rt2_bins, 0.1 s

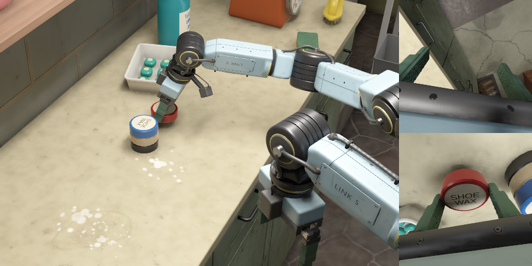R 314 -762 46, 23 -25 -94, 72 70 -1, 70. L 419 -49 289, 0 0 -100, 0 100 0, 110. Camera 881 540 1078, -36 -70 -62, -90 44 2

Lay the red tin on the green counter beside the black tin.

0 128 128 123 128 128 128 128 128 128 128 128 128 128 0
